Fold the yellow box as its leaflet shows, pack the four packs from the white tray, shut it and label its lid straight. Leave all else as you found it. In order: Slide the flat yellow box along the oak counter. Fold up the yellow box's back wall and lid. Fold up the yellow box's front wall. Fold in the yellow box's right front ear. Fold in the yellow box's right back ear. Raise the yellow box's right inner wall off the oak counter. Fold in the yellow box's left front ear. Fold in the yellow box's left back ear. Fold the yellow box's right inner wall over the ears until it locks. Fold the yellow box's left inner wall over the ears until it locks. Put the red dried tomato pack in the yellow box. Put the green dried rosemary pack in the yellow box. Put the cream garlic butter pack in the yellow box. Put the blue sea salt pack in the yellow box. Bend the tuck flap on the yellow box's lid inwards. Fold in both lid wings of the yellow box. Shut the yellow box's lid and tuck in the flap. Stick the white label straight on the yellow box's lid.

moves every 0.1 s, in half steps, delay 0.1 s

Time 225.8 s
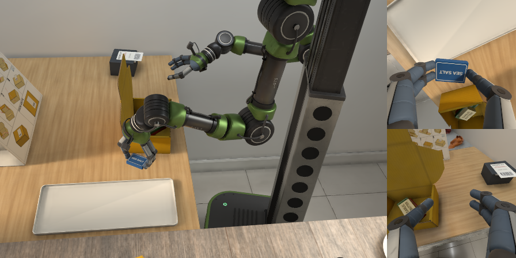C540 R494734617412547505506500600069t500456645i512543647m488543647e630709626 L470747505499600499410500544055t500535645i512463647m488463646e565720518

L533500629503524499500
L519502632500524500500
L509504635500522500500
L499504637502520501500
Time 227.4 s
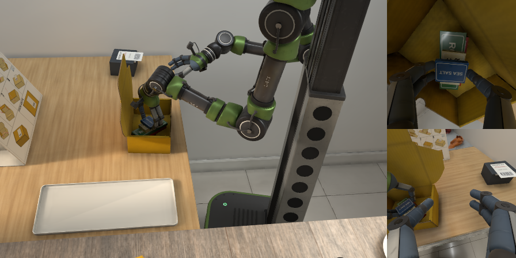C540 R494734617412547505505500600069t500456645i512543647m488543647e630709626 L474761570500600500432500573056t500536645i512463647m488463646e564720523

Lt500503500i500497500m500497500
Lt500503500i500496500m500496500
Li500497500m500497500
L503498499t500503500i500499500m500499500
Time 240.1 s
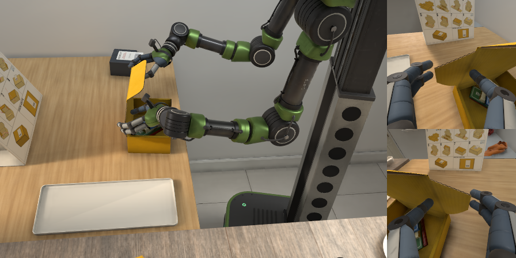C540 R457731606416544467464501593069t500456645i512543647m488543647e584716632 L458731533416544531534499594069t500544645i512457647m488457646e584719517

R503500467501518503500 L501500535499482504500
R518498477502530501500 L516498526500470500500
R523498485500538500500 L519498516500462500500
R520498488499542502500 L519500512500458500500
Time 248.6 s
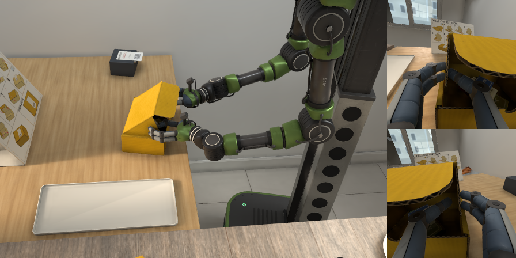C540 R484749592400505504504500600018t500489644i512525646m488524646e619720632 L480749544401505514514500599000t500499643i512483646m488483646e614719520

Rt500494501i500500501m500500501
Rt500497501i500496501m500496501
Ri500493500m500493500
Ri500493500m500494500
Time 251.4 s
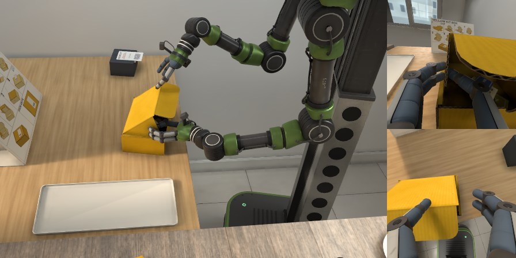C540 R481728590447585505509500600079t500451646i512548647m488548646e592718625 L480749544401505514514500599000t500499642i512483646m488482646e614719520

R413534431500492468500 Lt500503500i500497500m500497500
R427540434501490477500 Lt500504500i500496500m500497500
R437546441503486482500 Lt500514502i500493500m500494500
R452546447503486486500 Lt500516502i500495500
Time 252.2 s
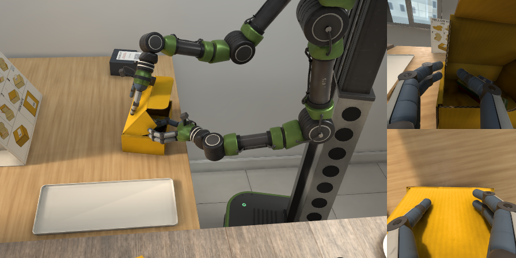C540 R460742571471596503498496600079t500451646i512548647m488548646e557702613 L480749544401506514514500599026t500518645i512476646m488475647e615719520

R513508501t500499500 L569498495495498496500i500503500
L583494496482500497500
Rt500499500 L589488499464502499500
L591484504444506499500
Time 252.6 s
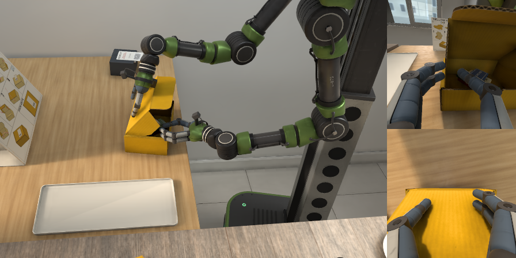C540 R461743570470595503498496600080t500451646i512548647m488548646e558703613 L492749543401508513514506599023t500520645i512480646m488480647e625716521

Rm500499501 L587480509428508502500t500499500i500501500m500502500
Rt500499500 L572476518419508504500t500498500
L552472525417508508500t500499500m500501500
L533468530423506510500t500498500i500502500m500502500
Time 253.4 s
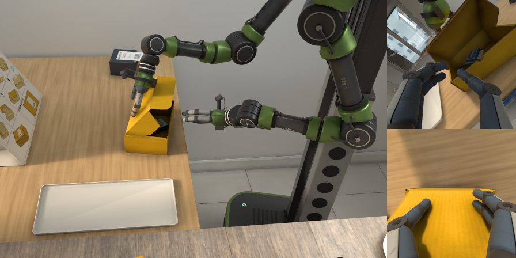C540 R461743570470595503498496600080t500451646i512548647m488548647e558703613 L509740552401512512517580557020t500519645i512482646m488482647e641707503

Rm500500499 L497458546418504517500
L496456548414504517500
L497460540429502515500
Rt500499499 L499474523458500509500
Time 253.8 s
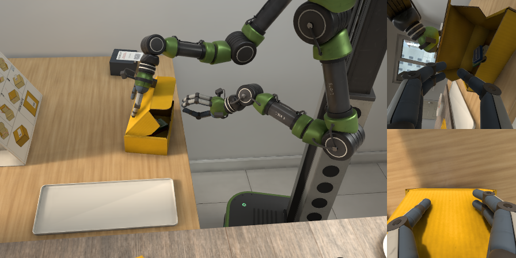C540 R461743570470595503498496600080t500451646i512548647m488548646e558703613 L508734560401508511509599512020t500519645i512482646m488482647e627711493

L503488510
hold
Rt500501500
Rt500501501
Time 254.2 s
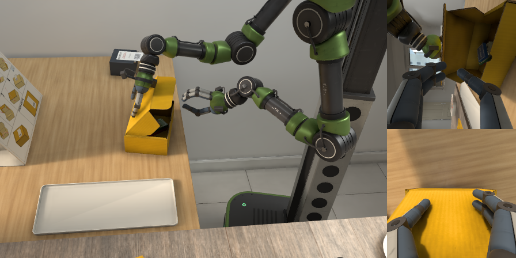C540 R461743570470595503498496600081t500450645i512548647m488548646e558703613 L508731562401507509507600500020t500519645i512482646m488482647e621713493

Rm500500501
hold
L503500503
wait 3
L485486505
L467476508500498500500
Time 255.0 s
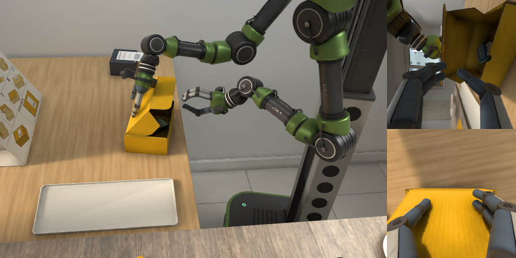C540 R461743570470595503498496600080t500451646i512548647m488548647e558703613 L508731562401507510507600500020t500519645i512482646m488482647e621713493

L455468510
L455470510t500496500i500503500m500504500
L463478507500498500500i500504500m500505500
L473488504t500495500i500504500m500505500
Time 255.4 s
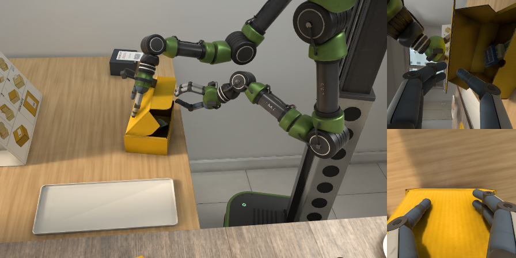C540 R461743570470595503498496600080t500451646i512548647m488548647e558703613 L501727564401507509507600500017t500517645i512483646m488483647e618715500

Rm500499499 L484496502t500495500i500504500m500505500
Lt500495500i500504500m500505500
Lt500495500i500504500m500505500
Lt500495500i500504500m500505500
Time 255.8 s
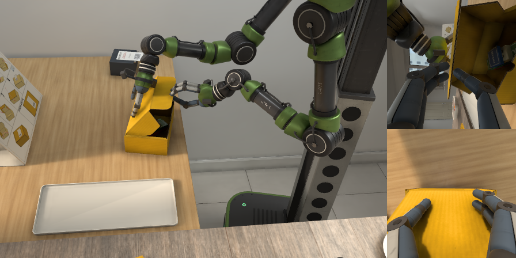C540 R461743570470595503498496600080t500451646i512548647m488548646e558703613 L497726564401507508507600500006t500511645i512488646m488489647e616717503

Lt500495500i500504500m500505500
Lt500501500i500504500m500501500
Lt500501500i500505500
Rm500500501 Lt500496498i500501499m500504498
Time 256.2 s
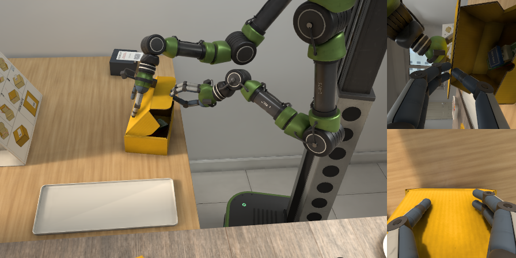C540 R461743570470595503498496600080t500451646i512548647m488547646e558703613 L498726564401507508507600500001t500510646i512492647m488491647e616717503

Lt500491496i500502498m500506497
Rm500500501 Lt500489495i500504497m500508497
Lt500490496i500505498
Lt500491497
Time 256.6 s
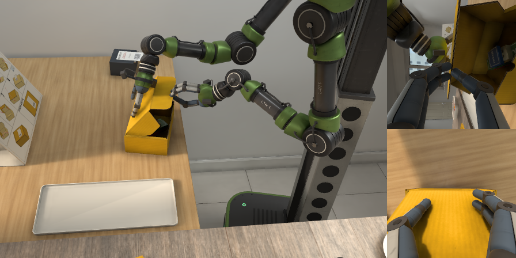C540 R461743570470595503498496600080t500451646i512548647m488548647e558703613 L497726564401507508507600500000t500508645i512492646m488492647e616717503

Lt500492497
Rm500501500 L504498500i500506498
hold
Rm500501499
hold
Rm500500499
hold
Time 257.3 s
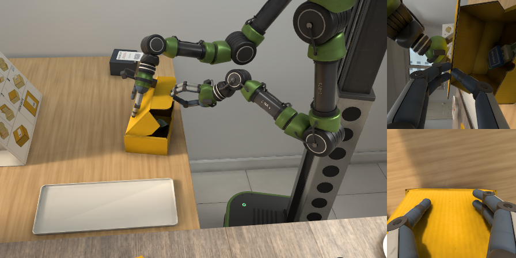C540 R461743570470595503498496600080t500451646i512548647m488548646e558703613 L498726564401507508507600500000t500508645i512492646m488492647e616717503

hold
R507498498500498500500m500500501 L509510499
R512496496 L516524498
R512496496 L519538497
R512498498500498500500 L516546498499500497500
R508502501 L512550498498500495500
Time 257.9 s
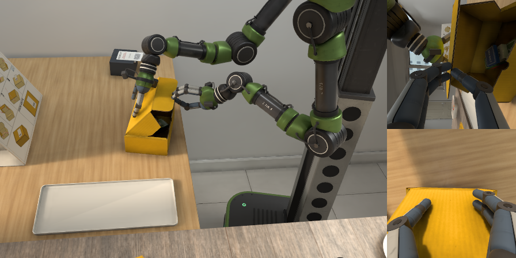C540 R462743570470595503497496600080t500451646i512548647m488548647e559703613 L499729564401507508507600500000t500508645i512492646m488492647e617716501

R508504501 L504552500499500491500
R508506501 L500552500499500487500
R511506500 L496552500499500480500
L491544501498500473500
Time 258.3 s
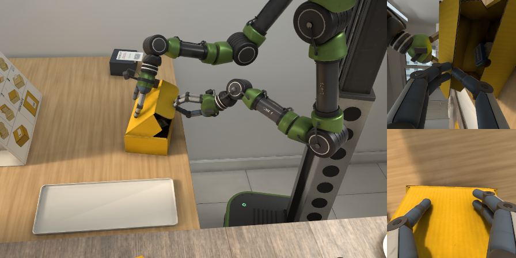C540 R463744570470595502496496600080t500451646i512548647m488548647e560704613 L500738563401511508511599499001t500509646i512492646m488492647e617716501

L484536502498500467500t500494497i500503498m500507497
R506502500501498498500 L481520503498500461500m500504498
L483510504497502458500t500498499i500501499
R504502501 L483504504496502455500t500496499i500502500m500504499
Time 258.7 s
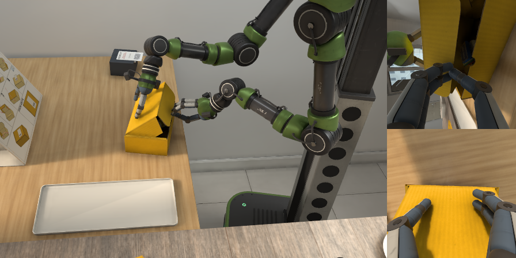C540 R464744570470595502497496600080t500451646i512548647m488548647e561704613 L498746563405529507529596498000t500504644i512494645m488495646e614718506

R506502502t500499499 L483504506496502455500i500503499
R506502500 L481504505497500460500t500495498i500504499m500505498
R506502500 L483506504498500467500
L488506504498500478500m500505498
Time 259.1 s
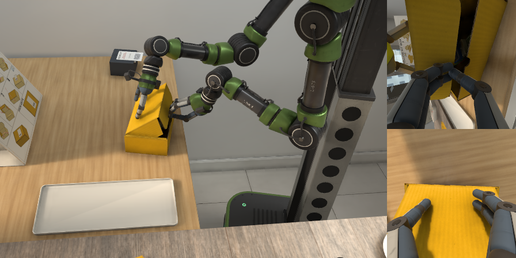C540 R464745570471596502496496600080t500451645i512548647m488548647e561705613 L496748563415553507553585496000t500504644i512495645m488496646e605720515

L493508502499500487500
L497506501t500501500i500499500m500501500
Rt500499501 Li500499501
hold
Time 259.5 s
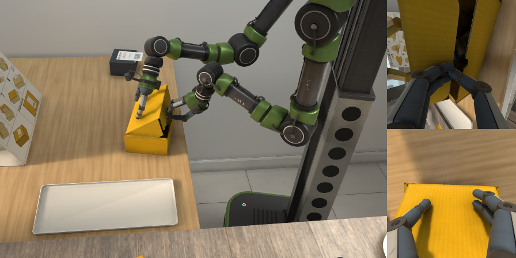C540 R465745570471596502496496600080t500451645i512548647m488548647e561705613 L494749564421561506561579495000t500504644i512495645m488496646e600720518

Lt500499500m500501500
hold
R504502501
R508508501 L499500502
R515512500 L502500501500502500500
R517514500 L504502501
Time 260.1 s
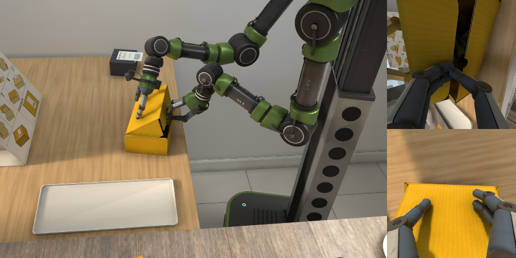C540 R465745570471596502496497600080t500451646i512548647m488548647e561705613 L494750564421562506561579495000t500505644i512495645m488496646e600720518

R515516500503500499500 L504500500
R513512501 L506500500
R511512500 L511498500
R511514500 L520496499
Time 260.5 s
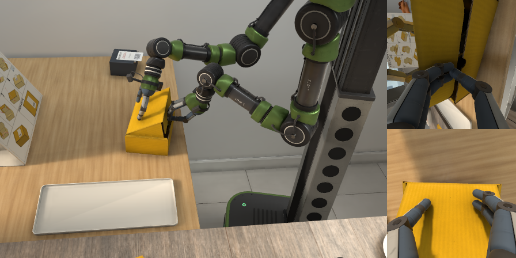C540 R466746570470595502497497600080t500451646i512548647m488548647e563706613 L495751564422562507562579494000t500505645i512496645m488497646e601720518

R513518501 L529494498
R515524500503498499500t500500499m500499500 L540490497
R513526499m500499499 L551486497t500498500
R513522499 L560482496
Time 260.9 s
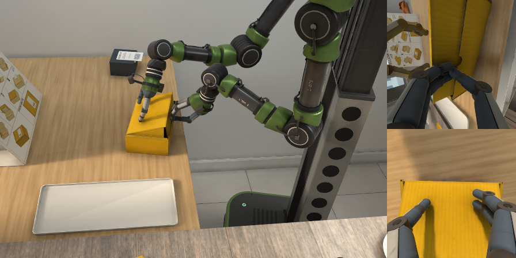C540 R467748570470595502497496600081t500450645i512548647m488548647e564707614 L499750563422562507561579495000t500505644i512494646m488496646e604720515

R509516499501498498500 L562480495
R506514500t500500501 L564480495t500498499i500501499m500502499
R506516502 L561482494
R506518500502496501500 L551486497
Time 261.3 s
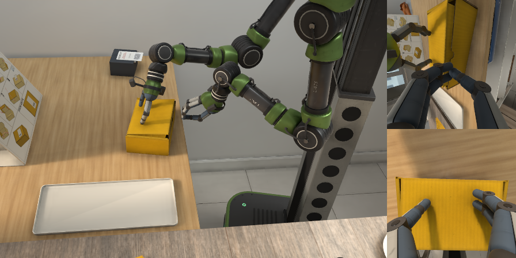C540 R468751569471596502496496600080t500451645i512548647m488548646e565707614 L508747562422562507561579495000t500504645i512494646m488495646e611719510

R506518500m500500501 L538488498i500501500
L524492499
R504512501
hold
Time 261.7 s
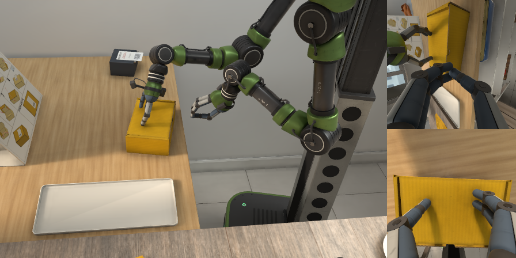C540 R469752569470595502495496600080t500451645i512548647m488548646e566707614 L517745562421562507561579495000t500504645i512494646m488496646e614717505

hold
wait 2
L499500502
L497500501
hold
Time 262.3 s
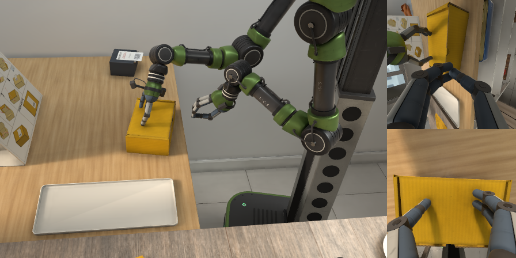C540 R469752569470595502495496600080t500451645i512548647m488548646e565707614 L517745562422562507561579495000t500504645i512494646m488496646e615717505

hold
hold
R508486501 L508490464
R510460506501498503500t500504501i500496500m500495501 L508480430504496500500
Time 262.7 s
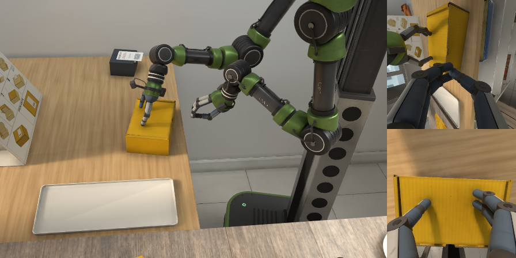C540 R469752569470596502495496600080t500451645i512548647m488548646e565707614 L517745562422562507561579495000t500504645i512494646m488496646e614717505

R510440530503492519500t500512500i500488500m500488500 L498472419515480500500
R509436559507486537500i500488500 L480468432529460498500
R513448593514482551500t500511500i500488500m500488500 L465468447538446496500
R512458617518478559500t500512500i500488500m500488500 L454468458543440494500
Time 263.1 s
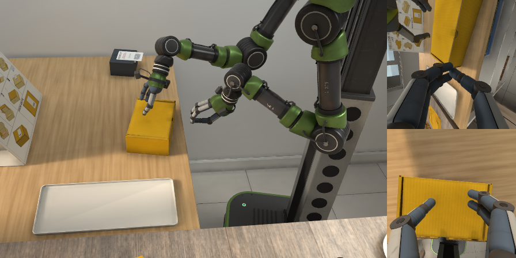C540 R470743575458591503490492599059t500461646i512537647m488538647e570710616 L515740548422562503562578513000t500504645i512494646m488496646e622716506

R511468629525478557500t500512500i500488500m500488500 L448472462547438491500
R510476631530478555500t500513500i500488500m500488500 L442472466549440491500
R509482630537480549500t500505499i500496499m500496499 L435470468551442490500
R509486630541480544500t500503500i500497500m500497500 L428466469553444491500
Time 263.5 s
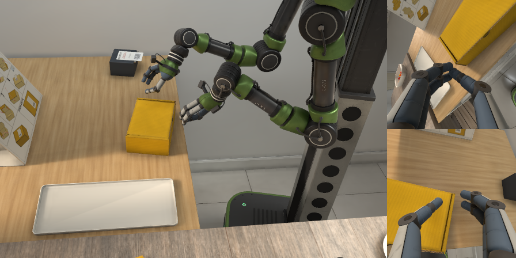C540 R471737598429570507482473595031t500476646i512524647m488524647e587717625 L506735541426567493553564555000t500504645i512494646m488496646e617718514

R506490631544482541500t500503499i500498499m500498499 L417462476556446488500
R503492633545482537500t500507498i500495499m500494499 L406460482558450484500
R500494631549482533500t500501500i500499500m500499500 L395460493558456478500
R497496632553482530500t500503499i500497499m500497499 L388462501560462472500
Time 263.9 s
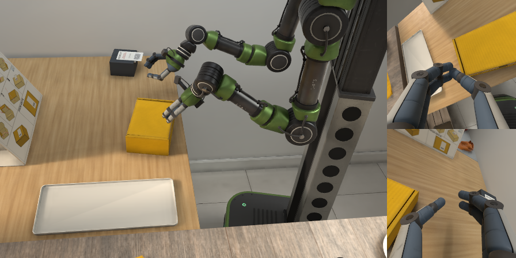C540 R471735621413548513482445582023t500481644i512520646m488520646e599720629 L491729537435575495533535587000t500504645i512494646m488496646e601720520

R495498631554482526500t500498501i500500501m500500501 L388470516559468465500
R494498633555482524500t500502500i500499500m500498500 L395478525555476459500
R493498633557480520500t500506498i500496499m500495499 L422486529545484462500
R493502633559480515500t500499500i500500501m500501500 L448490522531492469500
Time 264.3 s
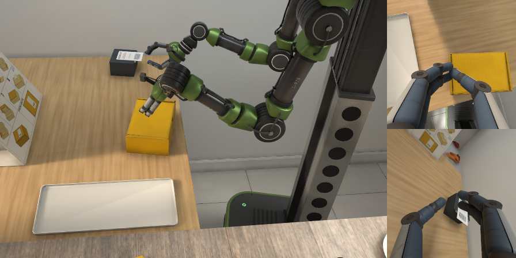C540 R469734645405529515484419557021t500481645i512520646m488519646e603720631 L471725541453587512519496598000t500504645i512494646m488496646e574718519

R493506633560480511500i500501501m500502501 L477494515517496483500
R493508633560480507500t500495502
R493514633558478501500
R493516626554478500500
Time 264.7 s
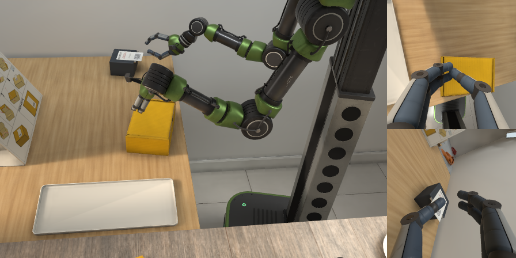C540 R467735669402518510485404523023t500479645i512520647m488520647e600720634 L467724543462590521515484598000t500504645i512494646m488496646e563714518

R496514587538486498500
R500508543
hold
R503498499
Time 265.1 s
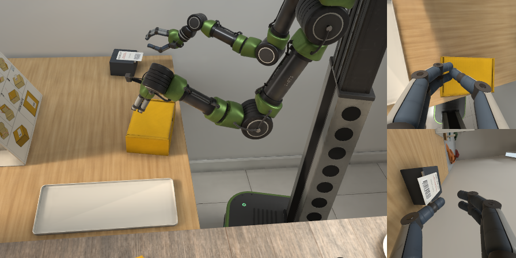C540 R466738683402517506483401501024t500479646i512520647m488520647e594718638 L467724543461590521515484598000t500504645i512494646m488496646e564714518

R501496496500500500500
hold
hold
hold
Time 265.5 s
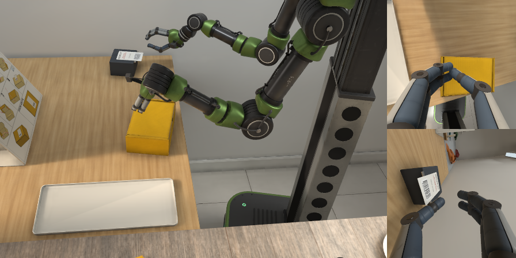C540 R467737683402517506483401501024t500479646i512520647m488520647e594718638 L467724543461590521515484598000t500504645i512494646m488496646e564714518

hold
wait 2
L503500497
R503498499
hold
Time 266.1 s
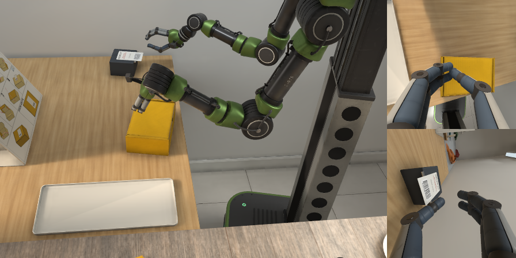C540 R466738683402517506483402501024t500479646i512520647m488520647e594718638 L467724543461590521515484598000t500504645i512494646m488496646e564714518

hold
R499528497
R498556495 L502498501
R496578494500498500500
R495580496
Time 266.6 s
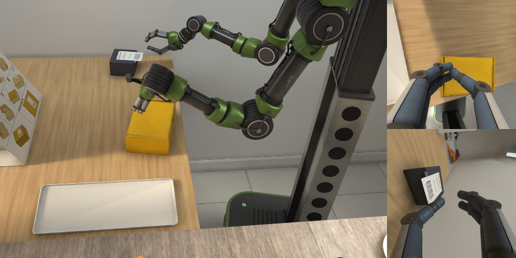C540 R466742682402517506483402501024t500479646i512520647m488520647e594718638 L467724543461590521515484598000t500504645i512494646m488496646e564714518

R488570497
R482556497
R472534500
R470518501t500505500i500496500m500495500
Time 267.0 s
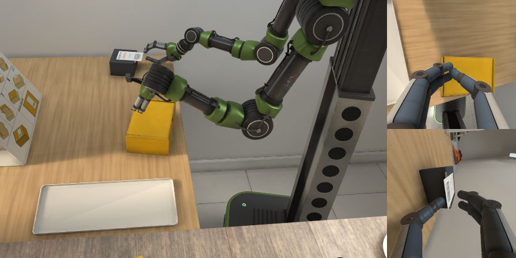C540 R464755682402517505483401501024t500478646i512520647m488520647e592718639 L467724543461590521515484598000t500504645i512494646m488496646e564714518

R470506501t500506500i500495500m500494500
R472500500t500506500i500495500m500494500
R483500500t500506500i500495500m500494500
Rt500506500i500495500m500494500
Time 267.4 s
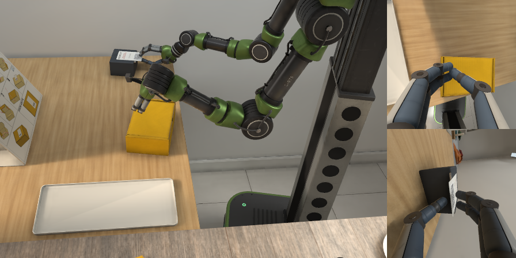C540 R458757682402517505483401501014t500484646i512516647m488515647e587717641 L467724543461590521515484598000t500504645i512494646m488496646e564714518

Rt500506500i500495500m500494500
Rt500506500i500494500m500494500
Rt500506500i500494500m500494500
Ri500494500
